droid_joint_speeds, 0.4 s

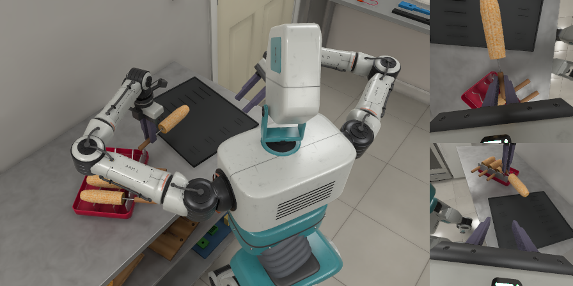R joints 102 58 -96 106 -52 58 -45, 458 -103 172, 6 70 -71, 100 -9 0, 62. L joints 105 48 -96 96 100 -95 -14, 482 249 129, 0 0 -100, -88 -48 0, 15. Torso joints 329. Base. Camera -488 435 1134, 62 -28 -73, -42 -91 -2

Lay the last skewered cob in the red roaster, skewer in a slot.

[0.00, 0.00, 0.00, 0.00, 0.00, 0.00, 0.00, 0.51, 0.06, 0.05, -0.07, 0.09, 0.04, 0.03, 1.72, 1.00, 0.000, 0.000, 0.000, 0.000]
